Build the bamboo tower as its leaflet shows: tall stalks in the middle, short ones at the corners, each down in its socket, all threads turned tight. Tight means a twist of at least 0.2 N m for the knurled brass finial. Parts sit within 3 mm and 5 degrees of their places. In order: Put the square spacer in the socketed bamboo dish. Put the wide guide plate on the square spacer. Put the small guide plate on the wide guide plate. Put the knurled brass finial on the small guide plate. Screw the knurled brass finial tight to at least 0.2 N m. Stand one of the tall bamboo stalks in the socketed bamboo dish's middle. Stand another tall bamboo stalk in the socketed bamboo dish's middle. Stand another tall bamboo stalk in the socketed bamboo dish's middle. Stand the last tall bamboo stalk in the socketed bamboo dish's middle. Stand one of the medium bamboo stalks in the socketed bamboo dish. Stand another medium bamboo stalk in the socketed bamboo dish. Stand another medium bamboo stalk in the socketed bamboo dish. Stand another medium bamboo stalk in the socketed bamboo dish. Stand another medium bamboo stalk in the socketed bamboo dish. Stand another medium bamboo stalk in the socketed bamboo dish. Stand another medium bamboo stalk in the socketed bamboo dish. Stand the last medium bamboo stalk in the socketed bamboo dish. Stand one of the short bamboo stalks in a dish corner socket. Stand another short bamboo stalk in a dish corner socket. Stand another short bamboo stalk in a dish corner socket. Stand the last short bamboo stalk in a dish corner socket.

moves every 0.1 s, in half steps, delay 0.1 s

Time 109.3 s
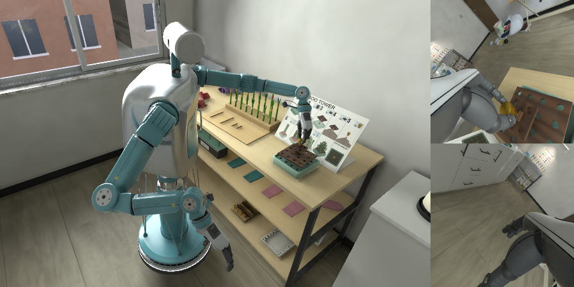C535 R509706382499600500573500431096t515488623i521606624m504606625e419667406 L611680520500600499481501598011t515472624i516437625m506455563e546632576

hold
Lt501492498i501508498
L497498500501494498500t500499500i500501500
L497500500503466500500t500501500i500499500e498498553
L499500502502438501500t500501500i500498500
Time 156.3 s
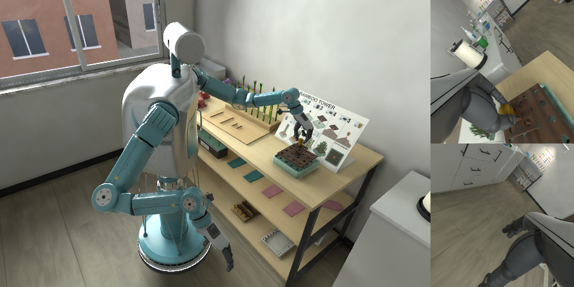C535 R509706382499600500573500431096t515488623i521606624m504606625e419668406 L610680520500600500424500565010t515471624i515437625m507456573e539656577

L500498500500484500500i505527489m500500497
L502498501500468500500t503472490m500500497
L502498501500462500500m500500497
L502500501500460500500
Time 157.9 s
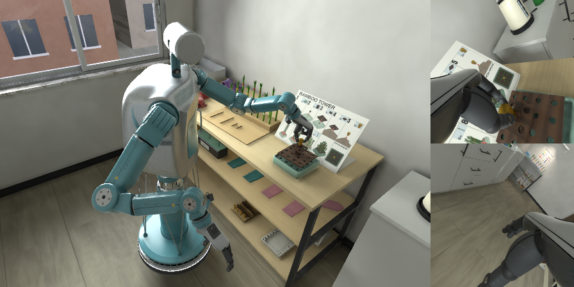C535 R509706382499600500573500431096t515488623i521606624m504606625e419668406 L611680520501600500400501498010t515470624i516437626m507455563e537658568

L499500502500462500500
L500500500500460500500
L500500500500460500500
L499500502502460501500e506474474
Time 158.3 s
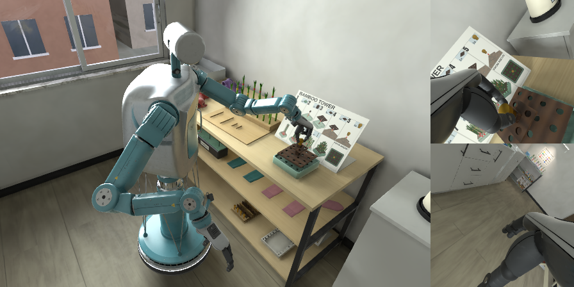C535 R509706382499600500573500431096t515488623i521606624m504606625e419668406 L611680520501600500404501472010t515470624i516437626m507455563e537656562

L499500502500460503500e512464482
L499500502500460500500e512460482
L499500502500460500500e511458478
L499500502500464500500e509460476
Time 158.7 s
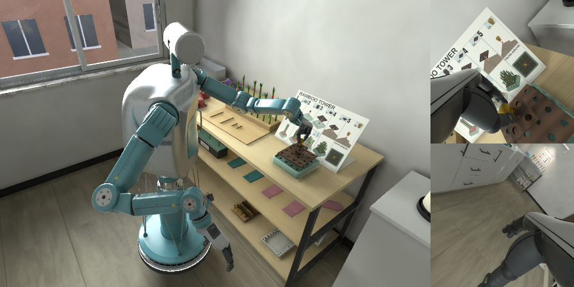C535 R509706382499600500573500431096t515488623i521606624m504606625e419668406 L611680520501600500416501445009t516470624i516437626m507455563e539650557

L499500502499478502500
L497500500499492502500
hold
L498500499
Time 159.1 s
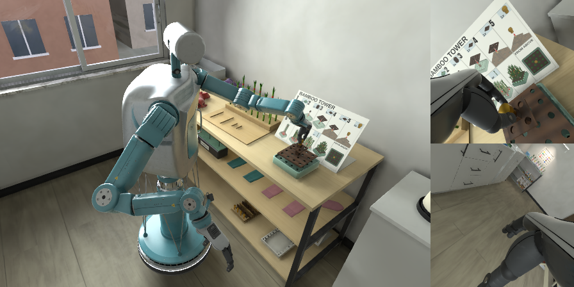C535 R509706382499600500573500431096t515488623i521606624m504606625e419668406 L611680520500600500427500432009t517470624i516437626m507455563e540644553

hold
hold
L498500499500500500500t502479493i503521492
Lt501493498i501507498
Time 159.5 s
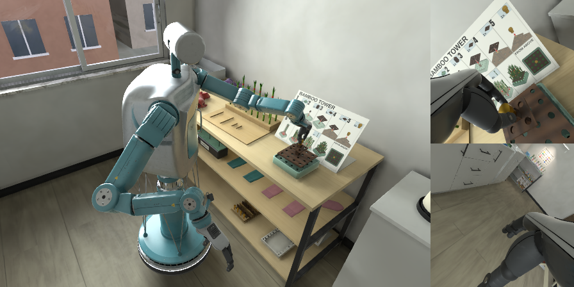C535 R509706382499600500573500431096t515488623i521606624m504606625e419668406 L611680520500600500427500431009t517470624i516437626m507455563e540644553

Lt500501500i500499500
Lt500501500
Lt500502500i500499500
Lt500502500i500499500
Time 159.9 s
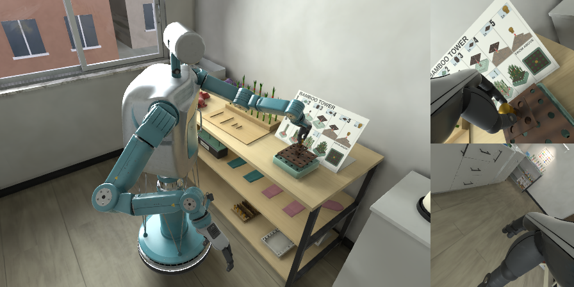C535 R509706382499600500573500431096t515488623i521606624m504606625e419668406 L611680520501600500427501431013t517472624i515434626m507455563e540644553

Lt499506500i500495500m500500502
Li500493499m500501505
Lt499504500i500495499m500502507
Lt499501500m499501507
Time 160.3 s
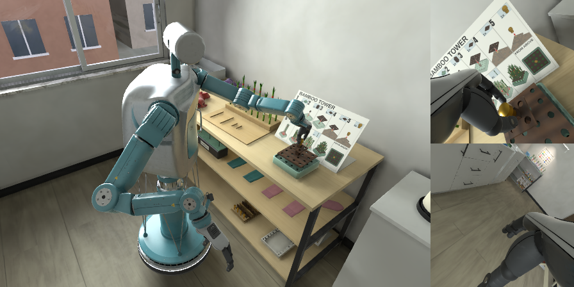C535 R509706382500600500573500431096t515488623i521606624m504606625e419668406 L611680520500600500427500431020t517477624i515429625m507455567e540644553

Li500501500m499500505
Lt499500500m500500504
Lm500500502
hold
Lm500500501
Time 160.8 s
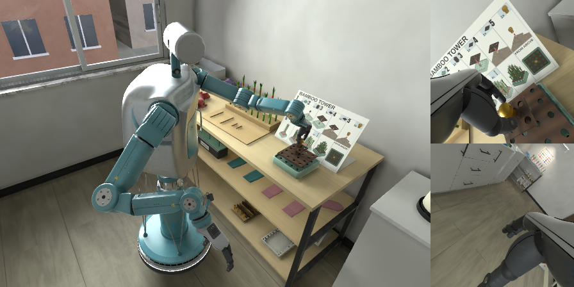C535 R509706382500600500573500431096t515488623i521606624m504606625e419668406 L611680520500600500427500431020t515478624i515429625m506457574e540644553

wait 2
L500488500
L500476500e508482506
L500466500e511472509
L499466502e509472508
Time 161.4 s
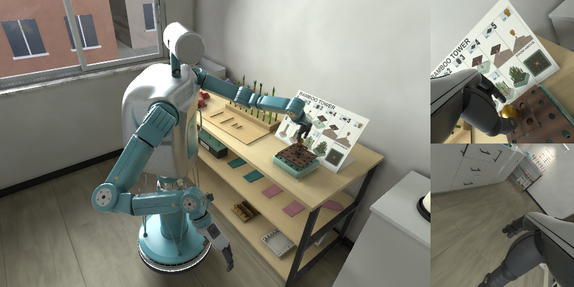C535 R509706382500600500573500431096t515488623i521606624m504606625e419668406 L611677520501600500427501431020t515478624i515429625m506457574e541642554

L500472500e506476505
L500480500e505482504
hold
L500496500
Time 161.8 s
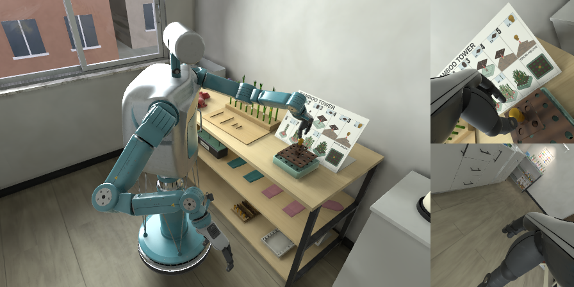C535 R509706382499600500573500431096t515488623i521606624m504606625e419667406 L611672520501600500427500431020t515478624i515429625m506457574e542637555

hold
hold
L511498509t500498500i500502500
L522498521t500496500i500504500e507482514
L529504540500502500500
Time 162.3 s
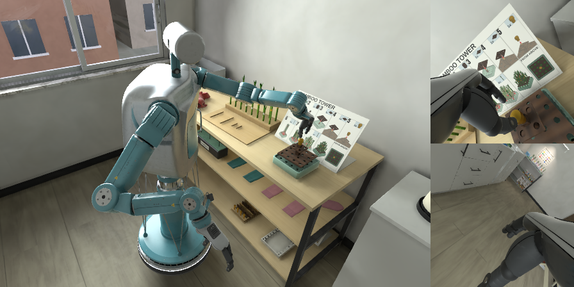C535 R509706382500600500573500431096t515488623i521606624m504606625e419667406 L612671521500600500427500432019t515477624i515430625m506457574e543637555

L528514557t500496500i500504500
L515534572500504500500t500497500i500504500
L498552581500506500500t500497500i500504500
L477566575500506500500t500497500i500504500
